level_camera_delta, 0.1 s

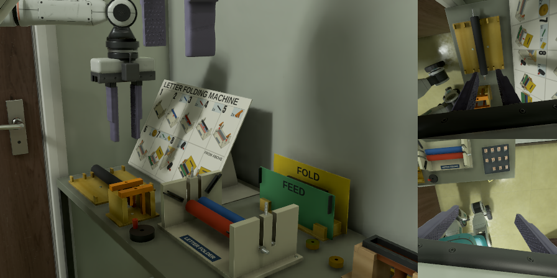R -34 24 454, 0 100 0, 38 0 -92, 128. L -184 258 974, -2 100 -2, 82 3 57, 39. Base. Camera 1140, 0 27 96, 100 0 0

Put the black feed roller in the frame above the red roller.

R500500500 L478510536493500512500 B500500500
